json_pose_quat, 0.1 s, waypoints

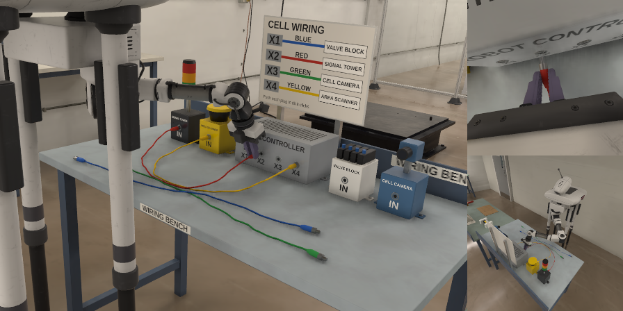R 746 -103 65, 42 -6 -90, -14 -99 0, 13. Base. Camera -581 -868 584, 80 50 -33, 55 -84 5
{"arm": {"position": [0.746, -0.103, 0.065], "rotation": [0.015, 0.973, -0.070, 0.218], "gripper": 0.013}, "base": [0.000, 0.000, 0.000]}

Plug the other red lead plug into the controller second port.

{"arm": {"position": [0.759, -0.105, 0.064], "rotation": [0.015, 0.973, -0.070, 0.219], "gripper": 0.000}}
